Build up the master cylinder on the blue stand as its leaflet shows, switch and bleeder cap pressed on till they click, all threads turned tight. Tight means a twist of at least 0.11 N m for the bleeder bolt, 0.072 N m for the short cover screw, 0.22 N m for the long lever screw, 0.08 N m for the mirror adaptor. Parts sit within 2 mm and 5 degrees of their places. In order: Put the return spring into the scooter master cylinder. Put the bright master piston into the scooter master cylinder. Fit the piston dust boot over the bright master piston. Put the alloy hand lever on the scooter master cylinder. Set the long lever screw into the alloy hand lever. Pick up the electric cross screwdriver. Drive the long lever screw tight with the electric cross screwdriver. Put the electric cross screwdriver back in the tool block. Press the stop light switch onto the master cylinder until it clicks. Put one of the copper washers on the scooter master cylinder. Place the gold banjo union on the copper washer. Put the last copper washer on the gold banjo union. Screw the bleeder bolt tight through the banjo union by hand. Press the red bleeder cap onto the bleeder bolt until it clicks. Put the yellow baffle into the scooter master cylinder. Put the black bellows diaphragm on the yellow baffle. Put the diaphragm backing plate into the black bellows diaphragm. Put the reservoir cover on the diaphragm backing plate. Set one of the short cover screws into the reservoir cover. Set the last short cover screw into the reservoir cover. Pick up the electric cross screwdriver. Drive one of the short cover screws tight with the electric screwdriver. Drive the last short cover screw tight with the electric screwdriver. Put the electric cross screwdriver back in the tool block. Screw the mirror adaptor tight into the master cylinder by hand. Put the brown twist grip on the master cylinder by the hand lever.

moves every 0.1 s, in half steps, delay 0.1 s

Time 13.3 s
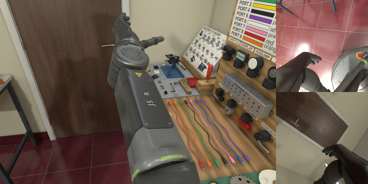C531 R506538384566512574430476567096t515488623i521606624m504606625r487607622l472604602e504549256 L312734324542583463575445462096t515512623i521394624m504394625r487393622l472396602e294612296

R542646437466552611500
R521638431466552602500
R505624428468548592500
R491608428470546580500
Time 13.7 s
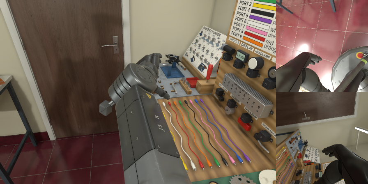C531 R513569370553574541484461591096t515488623i521606624m504606625r487607622l472604602e502550251 L312734324542583463575445462096t515512623i521394624m504394625r487393622l472396602e294612296

R483594430472544570500
R478578437474538560500
R477564445476534550500
R477550453478528540500
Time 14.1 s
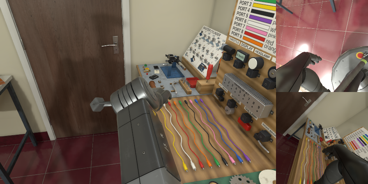C531 R509587355521597515525480595096t515488623i521606624m504606625r487607622l472604602e500550247 L312734324542583463575445462096t515512623i521394624m504394625r487393622l472396602e294612296

R477536462482522531500
R482524473487516522500
R487514484492510515500
hold
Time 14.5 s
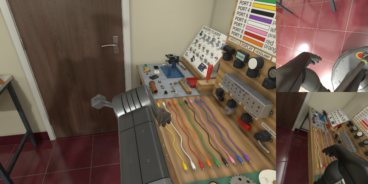C531 R504595347502600502541497591096t515488623i521606624m504606625r487607622l472604602e500550245 L312734324542583463575445462096t515512623i521394624m504394625r487393622l472396602e294612296

hold
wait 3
R500498504
R498498505
hold
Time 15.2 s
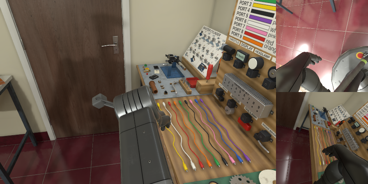C531 R504595346500600501541499591096t515488623i521606624m504606625r487607622l472604602e500550245 L312734324542583463575445462096t515512623i521394624m504394625r487393622l472396602e294612296

hold
hold
hold
B503501500
B507503500
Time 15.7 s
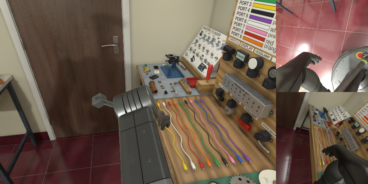C531 R504595346501600501541498591096t515488623i521606624m504606625r487607622l472604602e500550246 L312734324542583463575445462096t515512623i521394624m504394625r487393622l472396602e294612296

R501500506498502501500 B512506499
B517509499
B522511499
B527512498
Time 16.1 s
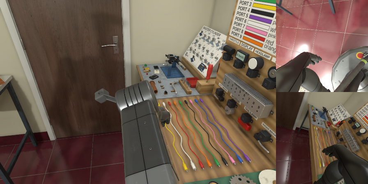C531 R505595354500600501542499591096t515488623i521606624m504606625r487607622l472604602e501551254 L313734332542583463575445462096t515512623i521394624m504394625r487393622l472396602e295612304

B531514498
B535517498
B538519498
B543520497
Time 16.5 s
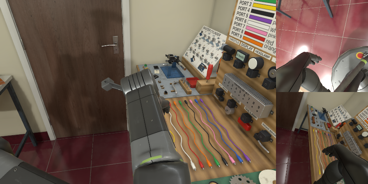C531 R506595368500600501543499590096t515488623i521606624m504606625r487607622l472604602e502551268 L314734347541583463574446461096t515512623i521394624m504394625r487393622l472396602e296612319

B548522497
B551524497
B553526497
B557527497
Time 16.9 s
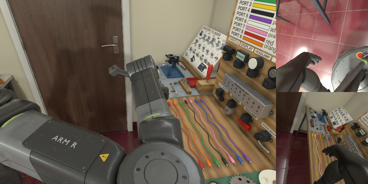C531 R509595389500600501544499590096t515488623i521606624m504606625r487607622l472604602e503551289 L317734370541583462574446461096t515512623i521394624m504394625r487393622l472396602e298612342

B560528497
R499498503 B562529496
B564531496
B567532496
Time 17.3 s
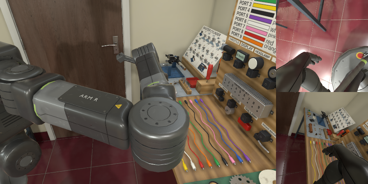C531 R513595416500600501545499589096t515488623i521606624m504606625r487607622l472604602e506551316 L320734399541583462574445460096t515512623i521394624m504394625r487393622l472396602e301612371

B569533496
B569532496
B571533496
B571533496
